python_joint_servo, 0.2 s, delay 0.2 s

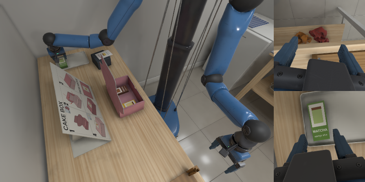R joints 51 27 69 -24 -87 67, 360 -706 89, -21 -39 -90, -87 48 0, 60. L joints 32 8 102 5 -102 104, 453 429 93, 17 0 -99, 69 71 12, 94. Torso joints 778. Base. Camera 794 173 745, -56 -30 -77, -51 86 4
right.servo_j([0.890, 0.480, 1.211, -0.424, -1.511, 1.174])
right.gripper.move(0.060)
left.servo_j([0.566, 0.137, 1.788, 0.094, -1.779, 1.821])
left.gripper.move(0.094)
torso.move(0.778)
base.move(0.000, 0.000, 0.000)

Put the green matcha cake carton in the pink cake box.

right.servo_j([0.925, 0.514, 1.110, -0.413, -1.440, 1.167])
right.gripper.move(0.063)
left.servo_j([0.566, 0.136, 1.789, 0.094, -1.780, 1.822])
